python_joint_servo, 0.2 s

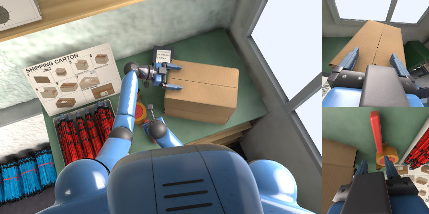R joints -45 3 102 -12 -80 -162, 444 82 116, 45 14 -88, -43 90 -7, 50. L joints -5 32 62 70 -86 -85, 619 -45 246, 0 -94 -33, -100 0 0, 94. Torso joints 741. Base. Camera 9 35 1416, 37 0 -93, 0 -100 0
right.servo_j([-0.784, 0.061, 1.776, -0.217, -1.401, -2.835])
right.gripper.move(0.050)
left.servo_j([-0.096, 0.556, 1.078, 1.225, -1.498, -1.477])
left.gripper.move(0.094)
torso.move(0.741)
base.move(0.000, 0.000, 0.000)

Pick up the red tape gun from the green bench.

right.servo_j([-0.780, 0.062, 1.774, -0.214, -1.400, -2.838])
left.servo_j([-0.130, 0.581, 1.022, 1.220, -1.474, -1.501])
base.move(-0.001, 0.005, 0.019)
